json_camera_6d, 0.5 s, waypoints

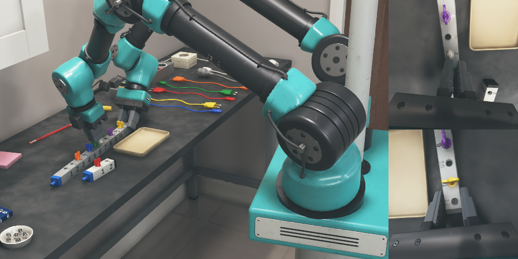R -203 -16 1777, -23 95 -22, -92 -13 38, 25. L -271 15 1626, 22 77 59, 78 23 -59, 6. Camera 714, -3 -92 -40
{"right": {"position": [-0.203, -0.016, 1.777], "rotation": [-0.328, -0.283, -0.901, -0.917, -0.133, 0.376], "gripper": 0.025}, "left": {"position": [-0.271, 0.015, 1.626], "rotation": [0.589, -0.591, 0.551, 0.778, 0.229, -0.585], "gripper": 0.006}}

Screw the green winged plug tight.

{"right": {"position": [-0.203, -0.015, 1.778], "rotation": [-0.329, -0.285, -0.901, -0.917, -0.131, 0.376], "gripper": 0.000}, "left": {"position": [-0.271, 0.009, 1.623], "rotation": [0.621, -0.580, 0.527, 0.751, 0.245, -0.614], "gripper": 0.011}}
